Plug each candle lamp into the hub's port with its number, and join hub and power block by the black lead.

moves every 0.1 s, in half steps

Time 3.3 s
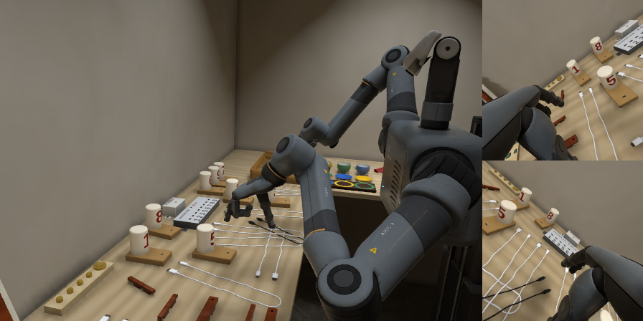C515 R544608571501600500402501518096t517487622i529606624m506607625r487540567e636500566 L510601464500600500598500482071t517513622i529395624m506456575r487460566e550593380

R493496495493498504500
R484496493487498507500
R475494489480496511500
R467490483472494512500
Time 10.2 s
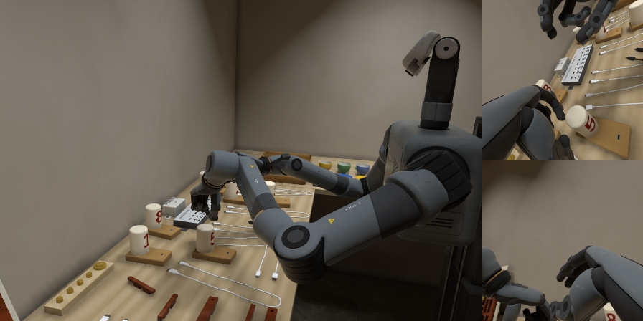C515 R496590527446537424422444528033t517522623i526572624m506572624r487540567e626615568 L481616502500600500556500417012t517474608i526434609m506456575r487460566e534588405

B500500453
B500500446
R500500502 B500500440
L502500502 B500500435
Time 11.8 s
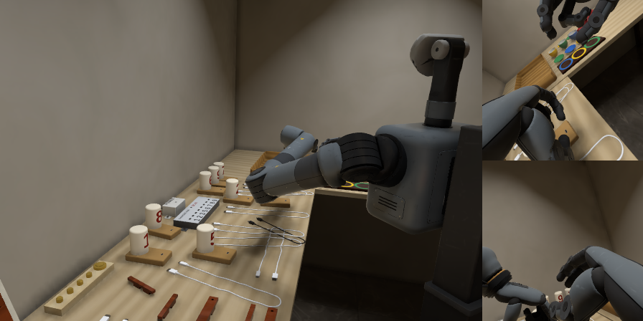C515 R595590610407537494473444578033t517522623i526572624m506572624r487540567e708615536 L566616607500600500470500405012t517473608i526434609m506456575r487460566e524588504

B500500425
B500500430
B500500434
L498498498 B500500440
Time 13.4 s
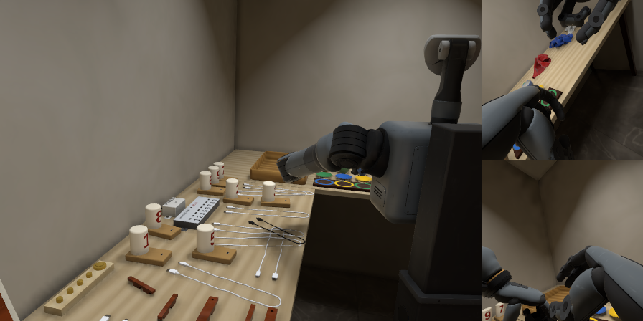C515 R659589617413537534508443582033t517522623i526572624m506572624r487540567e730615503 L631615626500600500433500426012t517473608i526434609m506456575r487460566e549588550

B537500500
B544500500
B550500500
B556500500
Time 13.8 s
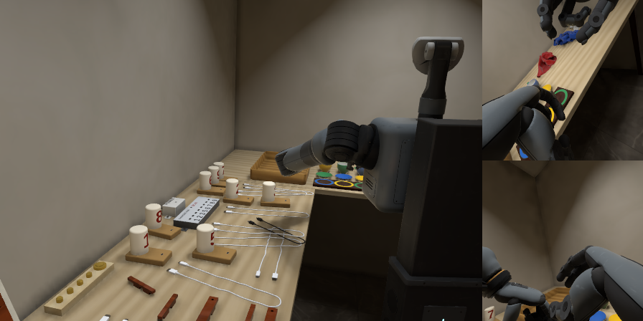C515 R659590636413537534508443582033t517522623i526572624m506572624r487540567e730615522 L631616645500600500433500426012t517473608i526434609m506456575r487460566e549588568

B561500500
B565500500
L500502502 B568500500
B570500499
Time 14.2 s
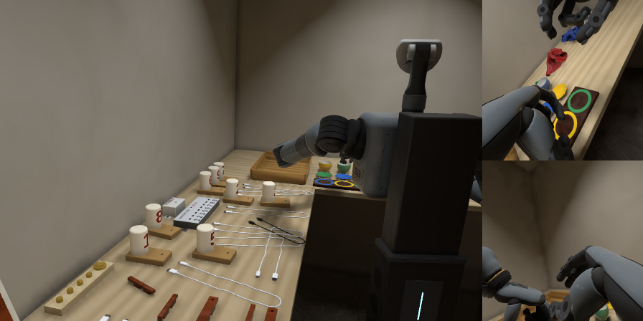C515 R659590664413537533508444582033t517522623i526572624m506572624r487540567e730615549 L631616673500600500433500426012t517473608i526434609m506456575r487460566e549588596

B570500499
B569500500
B568500500
B565500500
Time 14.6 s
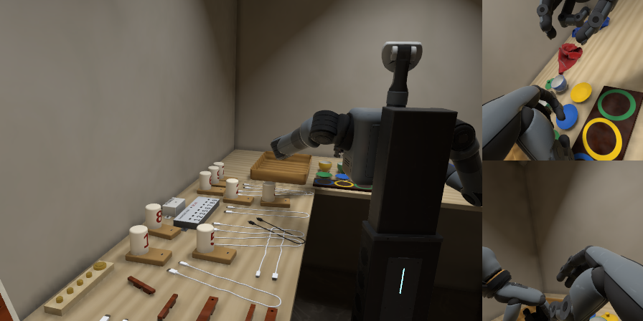C515 R659590694413537533508444582033t517522623i526572624m506572624r487540567e731615579 L632616703500600500433500426012t517473608i526434609m506456575r487460566e549588626

B562500499
B557500500
B552500500
B545500500
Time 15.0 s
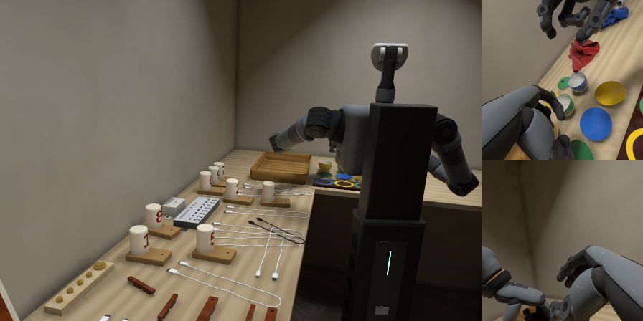C515 R659590719413537533508444582033t517522623i526572624m506572624r487540567e731615605 L632616728500600500433500426012t517473608i526434609m506456575r487460566e550588652

B538500500
B530500500
B522500500
B514500500
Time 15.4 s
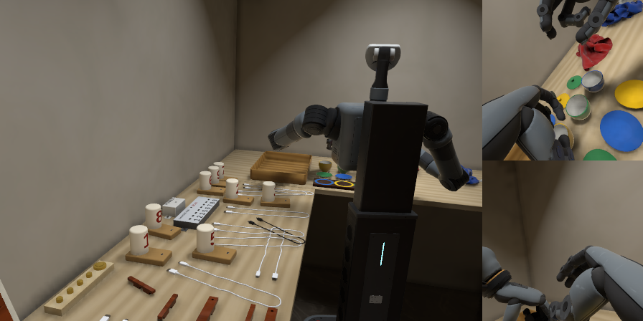C515 R660590733413537533508444582033t517522623i526572624m506572624r487540567e731615618 L632616742500600499433500426012t517473608i526434609m506456575r487460566e550588665

hold
B501500504
B499500513
B500500524
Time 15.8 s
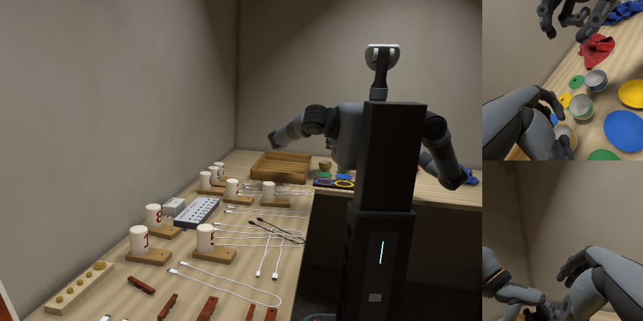C515 R658590734413537533507444582033t517522623i526572624m506572624r487540567e730615621 L630616743500600500433500425012t517473608i526434609m506456575r487460566e549588666

R497502503 B500500534
R495502503 L495502503500498500500 B500500542
B500500550
B500500557
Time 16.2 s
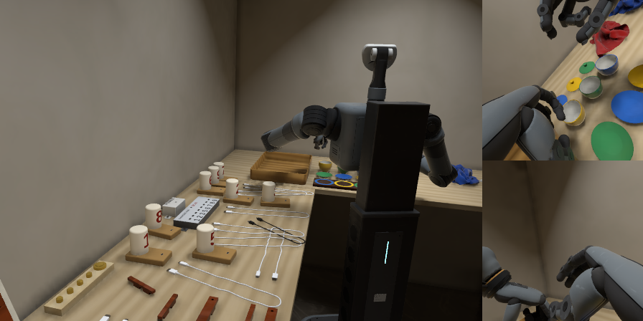C515 R639590737410537522497444583033t517522623i526572624m506572624r487540567e725615632 L611616742500600500444500417012t517473608i526434609m506456575r487460566e540588655

R498498498 B500500563
B500500569
R498500500500498500500 L498500498 B500500574
L498500498 B500500578
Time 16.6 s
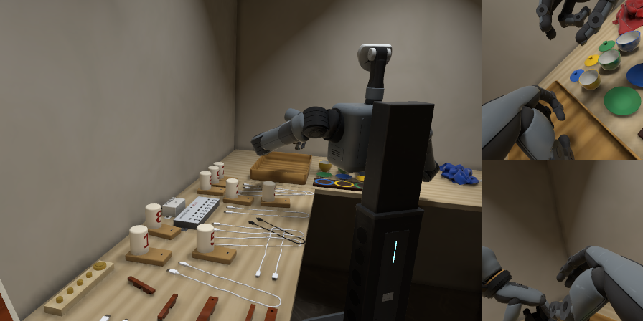C515 R609590735407537503480444580033t517522623i526572624m506572624r487540567e714615650 L580616734500600500461500408012t517473608i526434609m506456575r487460566e528588635

B500500581
B500500582
R500500498 B500500583
B500500583
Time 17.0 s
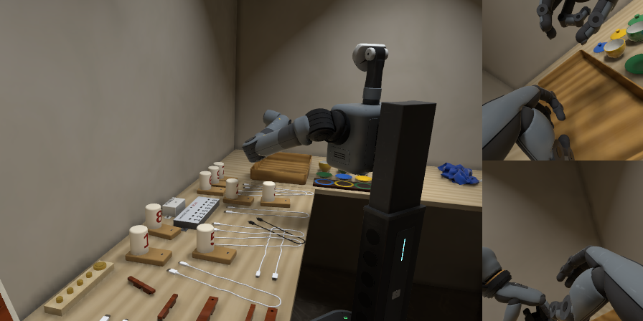C515 R574590724409537480461444573033t517522623i526572624m506572624r487540567e697615669 L546616716500600500485500401012t517473608i526434609m506456575r487460566e519588608

B500500581
B500500577
B500500573
B500500568
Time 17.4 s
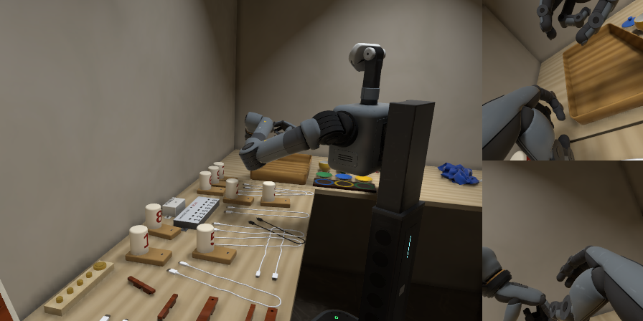C515 R543590707416537459445444562033t517522623i526572624m506572624r487540567e676615681 L518616692500600500508500400012t517473608i526434609m506456575r487460566e517588580

B500500562
B500500555
R502498502 B500500547
B500500539
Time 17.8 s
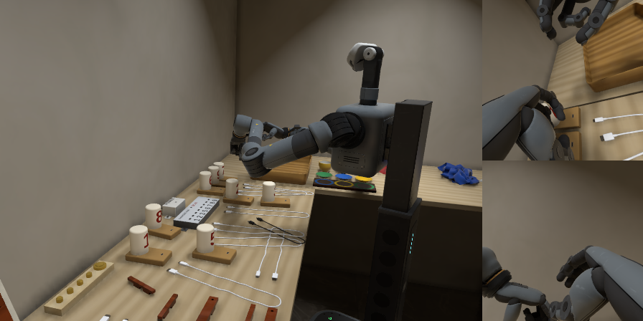C515 R524590690425537445435444551033t517522623i526572624m506572624r487540567e659615687 L502616671500600500525500403012t517473608i526434609m506456575r487460566e520588561

L502500502 B500500530
R502500502 L503500503 B500500520
R502500502500502500500 B500500511
R503500503 L501498504
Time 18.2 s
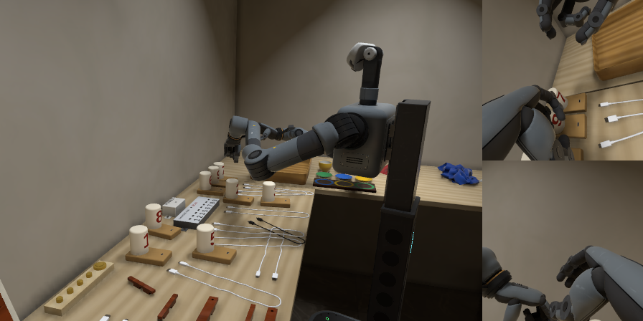C515 R518590682428537441432444547033t517522623i526572624m506572624r487540567e652615688 L496616662500600500532500405012t517473608i526434609m506456575r487460566e522588553

R502500502
hold
hold
L500500498
hold
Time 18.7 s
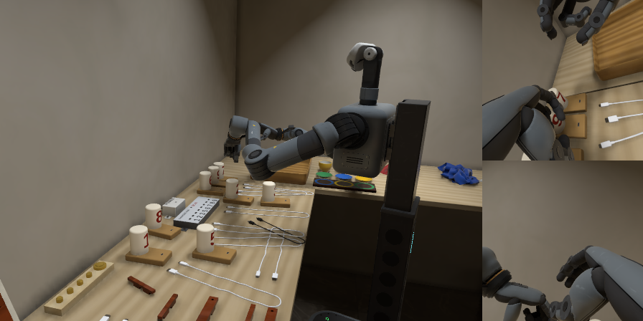C515 R518590682428537441432444548033t517522623i526572624m506572624r487540567e653615688 L496616663500600500532500405012t517473608i526434609m506456575r487460566e522588554

hold
hold
L504524501
L507552503
L509570502500502500500
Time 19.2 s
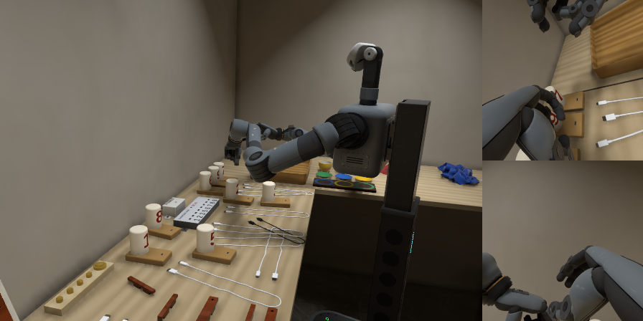C515 R518590682428537441433444548033t517522623i526572624m506572624r487540567e653615688 L497621663500600500531500405012t517473608i526434609m506456575r487460566e523590554

L509578502
L509580504500502500500
L507576503500502500500
L504566501
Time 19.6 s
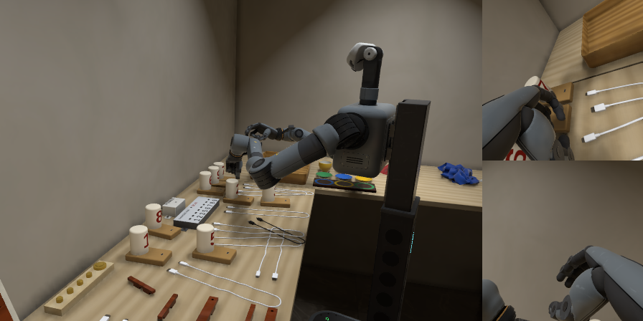C515 R518590682428537441433444548033t517522623i526572624m506572624r487540567e653615688 L499638664500600499530499405012t517473608i526434609m506456575r487460566e527597553

L502552500
L502530500
hold
hold
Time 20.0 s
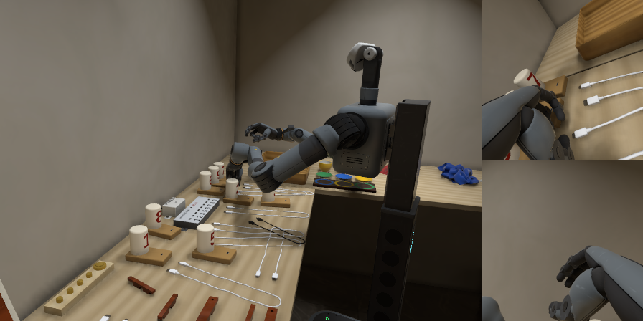C515 R518590682428537441433444548033t517522623i526572624m506572624r487540567e653615688 L499645664500600500530500405012t517473608i526434609m506456575r487460566e529599554

hold
L504518501
L509536502502500500500
L509540502
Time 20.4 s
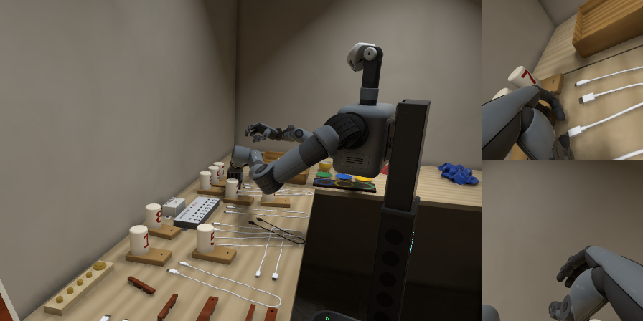C515 R518590682428537441433444548033t517522623i526572624m506572624r487540567e653615688 L500650664501600500530500405012t517473608i526434609m506456575r487460566e530601554

L504530501
L502516500500500502500
hold
hold
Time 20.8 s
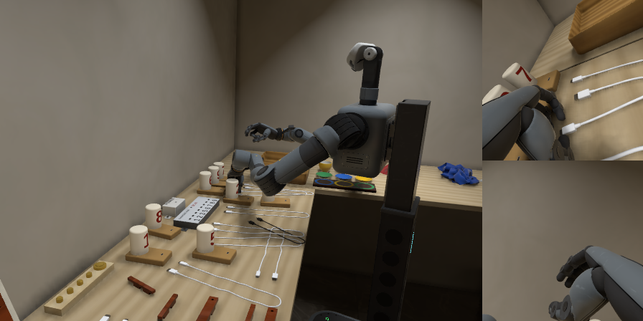C515 R518590682428537441433444548033t517522623i526572624m506572624r487540567e653615688 L501653664500600500530501405012t517473608i526434609m506456575r487460566e531602554

hold
L500502500
L500506500
L500508500
L500508500
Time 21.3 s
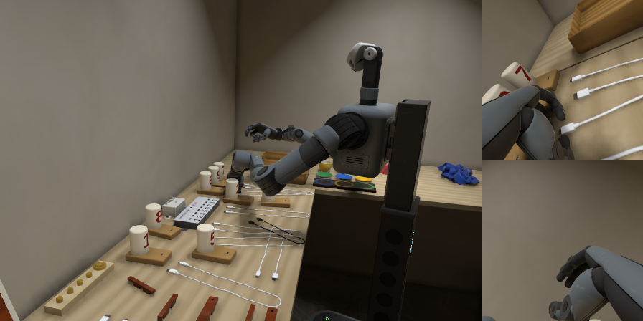C515 R518590682428537441433444548033t517522623i526572624m506572624r487540567e653615688 L501654664500600500530501405012t517474608i526434609m506456575r487460566e531603554

L500500500
hold
hold
hold
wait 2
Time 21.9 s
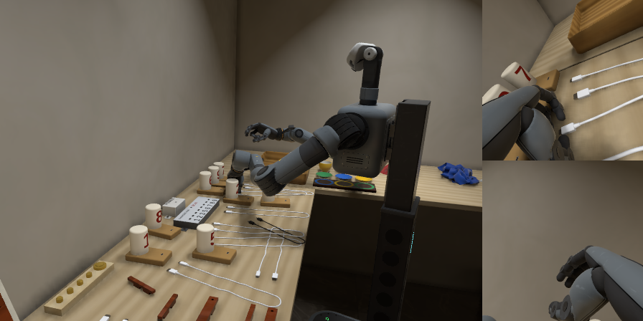C515 R518590682428537441433444548033t517522623i526572624m506572624r487540567e653615688 L501654664500600500530500405012t517474608i526434609m506456575r487460566e531603554

L503500497
L505498495
hold
hold
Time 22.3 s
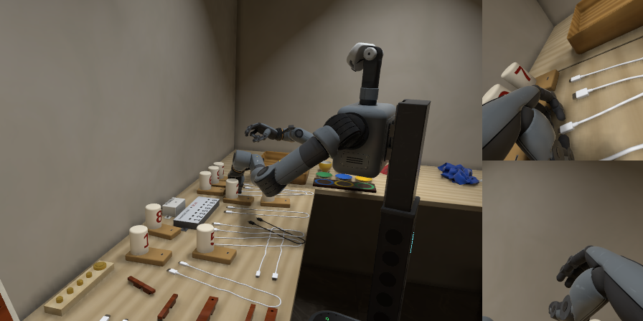C515 R518590682428537441433444548033t517522623i526572624m506572624r487540567e653615688 L501654664500600500530500405012t517473608i526434609m506456575r487460566e532603553

hold
L500500500
L500502500
L500504500t500497500i500503500
Lt500495500i500505500
hold
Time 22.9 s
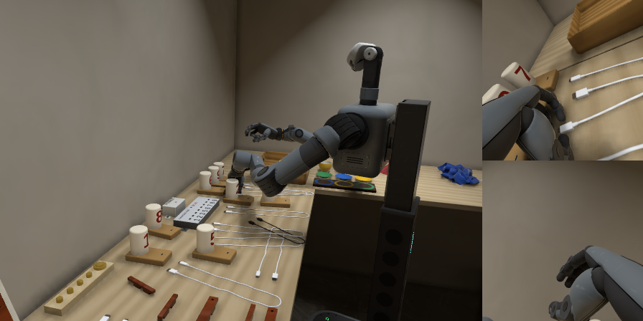C515 R518590682428537441433444548033t517522623i526572624m506572624r487540567e653615688 L501654664500600500530500405008t517471608i525437609m506456575r487460566e532603554

Li500505500
Li500505500
Lt500499500i500505500
Lt500498500i500505500
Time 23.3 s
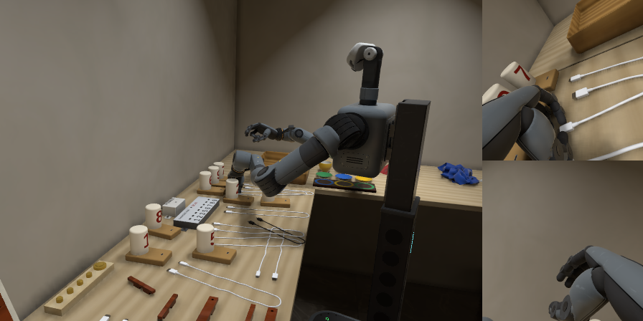C515 R518590682428537441433444548033t517522623i526572624m506572624r487540567e653615688 L501654664500600500530500405002t517468608i525443609m506456575r487460566e532603554

Lt500497500i500501500
L500502500t501498498i500503498m500500499
L500504500t501494497i500506496m500500497r500500497
Lt501491495i499510494
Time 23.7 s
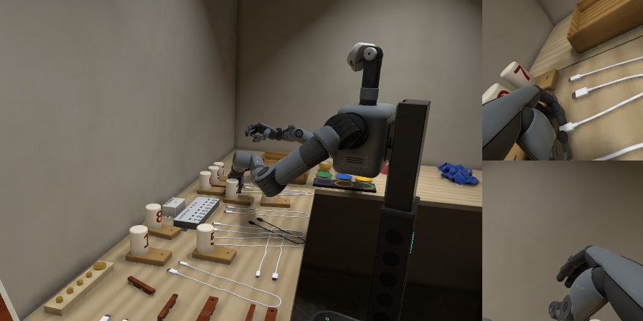C515 R518590682428537441433444548033t517522623i526572624m506572624r487540567e653615688 L501654664500600500530501405001t517467607i525444608m506456574r487460566e532603554

L502504500i499509495m500500497r500500497
Lt501490496i499510495m500500497r500500497
L500504498t502490496m500500497r500500497
Lm500500497r500500497
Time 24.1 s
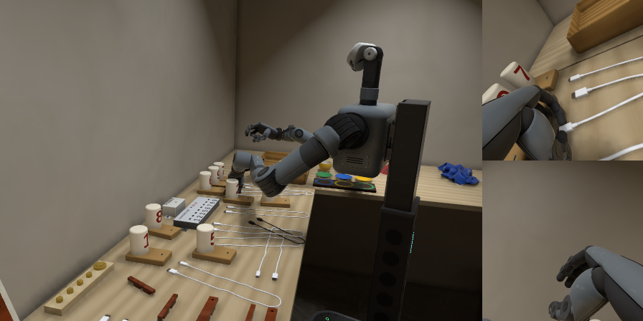C515 R518590682428537441433444548033t517522623i526572624m506572624r487540567e653615688 L501655664500600501530501405000t517467607i525444609m506456570r487460562e532603554

L500506498m500500497r500500497
hold
Lm500500497r500499498
hold
hold
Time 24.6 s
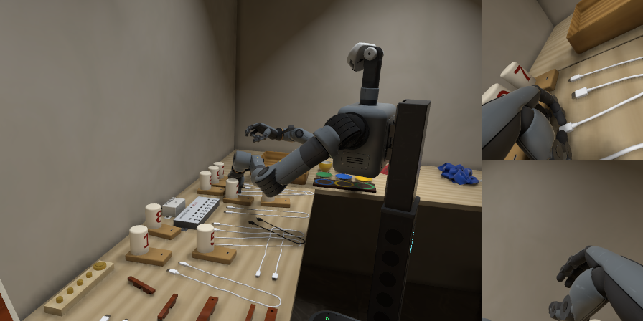C515 R518590682428537441433444548033t517522623i526572624m506572624r487540567e653615688 L501655664499600501530501405000t517467607i525444609m506456566r487459558e532603553

L500490500m500499498r500499499
L500474498
L502454498506496501500
L505444495513490501500
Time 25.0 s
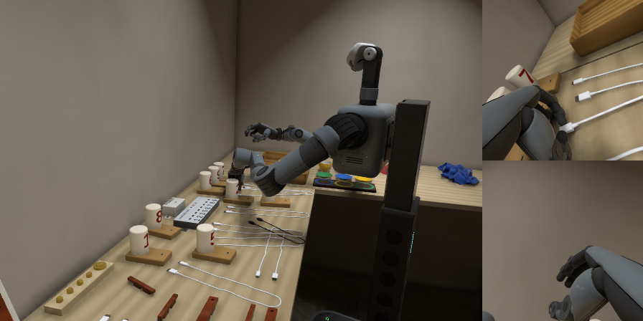C515 R518590683428537441432444548033t517522623i526572624m506572624r487540567e653615688 L501649664499600502531502405001t517467607i525444609m506455564r487458557e531602552

L508442490521482502500
L511446487530476504500
L515452484538470504500
L519452484544466505500
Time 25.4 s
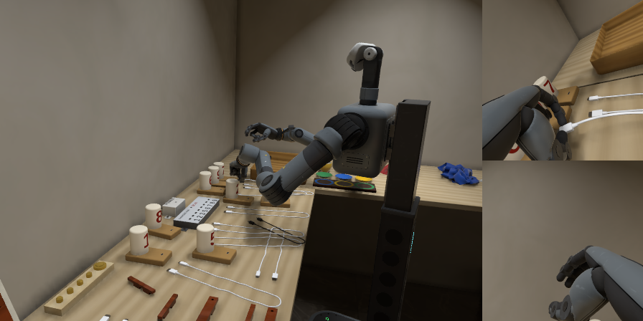C515 R518590682428537441432444548033t517522623i526572624m506572624r487540567e653615688 L503638662495597522546522414001t517467607i525444609m506455564r487458557e537609543

L520452481546462506500
R502500498 L520454481546462506500
R507502486 L521456483548462506500
R512506473 L521458483549462508500
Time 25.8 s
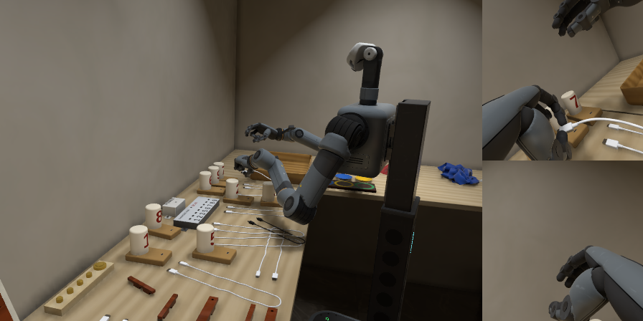C515 R518590681428537441432444548033t517522623i526572624m506572624r487540567e653616687 L507627659481584551565549442001t517467607i525444609m506455564r487458557e560623538

R516510462 L520458481549462508500e646548523
R520512452 L520458481546462506500e628528525
R521514446 L521458483544464505500e610514525
R520518442500498500500 L524458487540468505500e582504521
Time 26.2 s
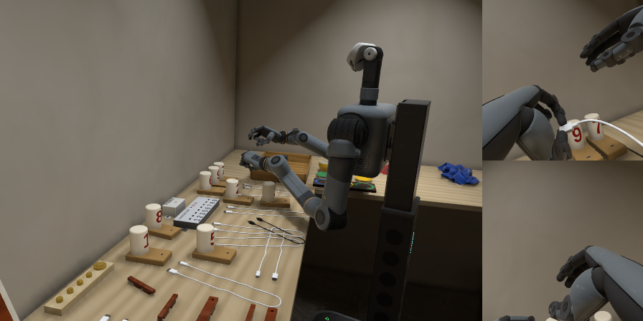C515 R522592673428537441433444548033t517522623i526572624m506572624r487540567e656621678 L511619655464565567573565477001t517467607i525444609m506455564r487458557e587630542

R515526446 L524460488534474505500e549502510
R508532451 L520462489528480504500e520500500
R496538464 L511476493517488502500i499510493r500499499e503500497
R488540476
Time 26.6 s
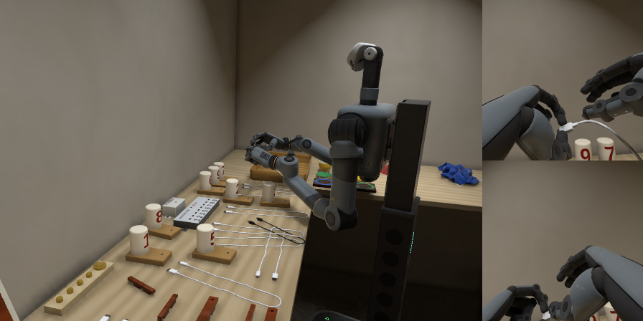C515 R524599661428537441432443547033t517522623i526572624m506572624r487540567e659625669 L515609653449547572572569506001t517467607i525444609m506455564r487458557e593630543

R486540485 L500500502
R488532490
R493518495
hold
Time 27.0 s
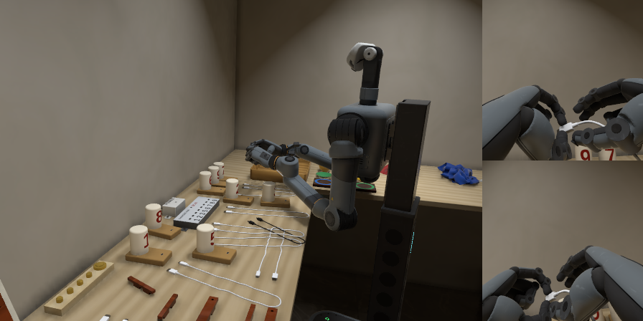C515 R522605659428536441432443547033t517522623i526572624m506572624r487540567e658625668 L515609653449547572572569507001t517467607i525444609m506455564r486457556e593630543

hold
hold
R499498496492504492500t500501500i500499500m500499500
R496498493486510483500t500507499i500497499m500497499r500500499
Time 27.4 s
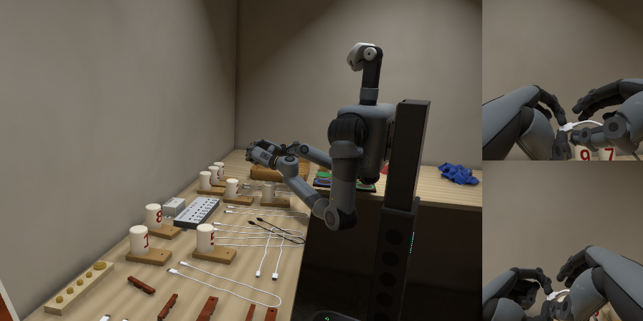C515 R522605659429537441431448551032t517522623i526571624m506571624r487540567e657626665 L515609653449547572572569507001t517467607i525444609m506455564r486457556e593630543

R496498491480514476500t500502500i500499500m500499500r500500501e472524410
R496498491477516472500t500504500i500498500m500499500r500500499e472514430
R496498493475518469500t501514497i499493499m500494499r500500498e472508455
R495498495475518469500t500499500i500501500m500500501r500500499e472504476
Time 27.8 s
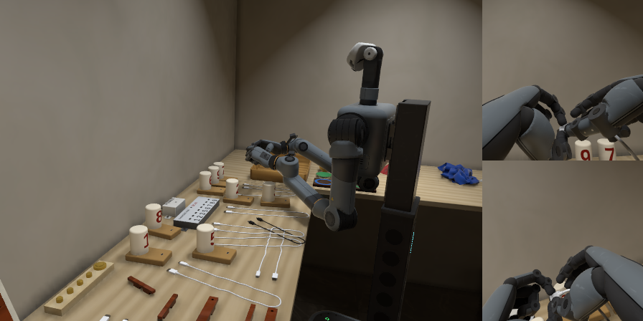C515 R521605657430542443430474566018t517532622i525566624m506567623r487540565e651630650 L515609653449547572572569507001t517467607i525444609m506455564r486457556e593630543

R495498495477518472500t501508498i500496499m500495499r500500499e471502488
R495498495480516476500t499493502i500502501m500501501r500500502e473502498
R494502491484510481500e476502503
R492502492489506488500t499497502i500501501m500499501r500500501e483500506
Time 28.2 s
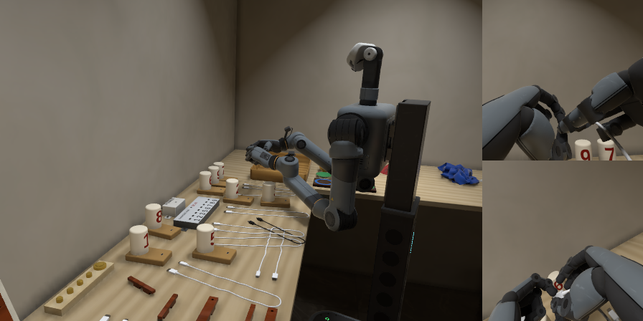C515 R520605656431546443434495575024t517527623i525568625m506567624r487540567e646630649 L515609653449547572572569507001t517467607i525444609m506455564r486457556e593631543

R493504495t500504500i500496500m500496500e491498504
R498502498500502498500m500495500e497498503
Rt500506500i500495500m500495500e498500500
Ri500496500m500495500
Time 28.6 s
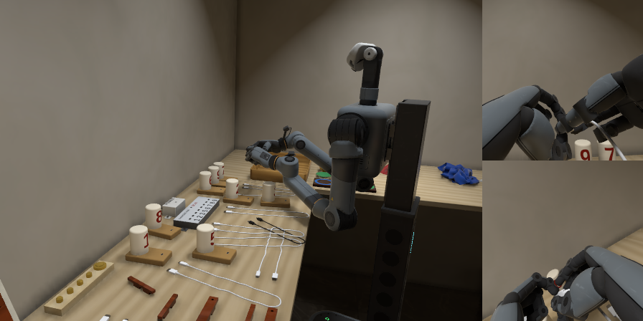C515 R519606655431546444435497576015t517530624i525563625m506562625r487540567e645630649 L515609653449547572572569507001t517467607i525444609m506455564r486457556e593630543

Rt500505500i500495500m500495500
R498500500t500507499i500495500m500495500
Rt500508499i499495500m500495500
Rt500508499i499494500m500495500
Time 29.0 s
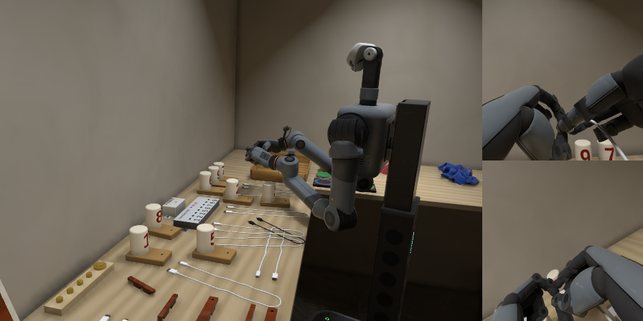C515 R519606656431546444435497576007t517534624i525559625m506556625r487540567e645630649 L515609653449547572572569507001t517467608i525445608m506455564r486457556e593630543

Rt499507499i499493499m500495500
Rt499508499i499492499m500500499
Rt499508499i499491499m500501499
Rt499503498i499491498
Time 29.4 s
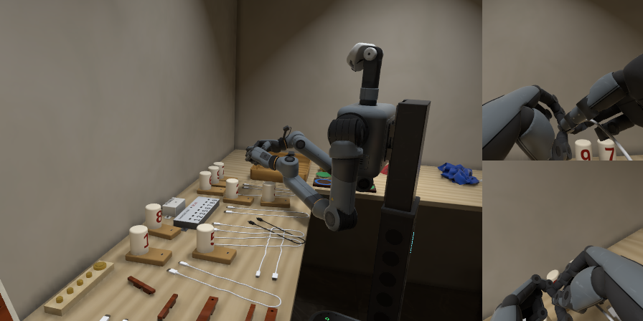C515 R519605656431546444436497576003t517536625i524556626m506556625r487540567e644630649 L515609653449547572572569507001t517467608i525445608m506455564r486457556e593630543

Rt500511497m500495499
Rt502523492i499487495m500490496r500500498
Rt504533486i499483492m500485493r500500497
Rt504535483i499482491m500484491r500500497
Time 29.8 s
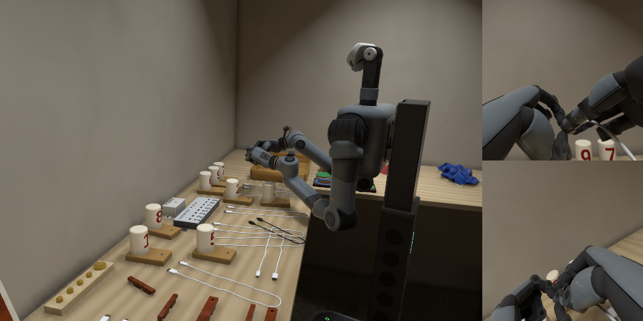C515 R519606656431546444436497577000t518540624i524551624m506555625r487540564e645630649 L514609653448547572572569507000t517465607i525447607m506455564r486457556e593630543

Rt504533484r500500497
Ri499485493r500500497 Lt503491496i499508496
Rr500500497
Rr500500497
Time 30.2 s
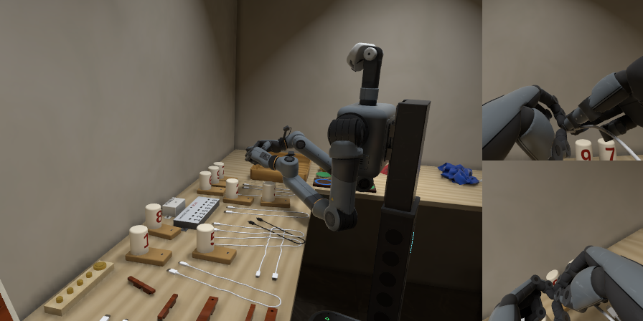C515 R519606656431546444436497576000t518541624i524551624m506555625r487540561e645630649 L514609653449547572572569507000t517464607i524448607m506455564r486457556e593630543

Lt503490496i499509496
Rr500501497
hold
Lt503491496i499510495
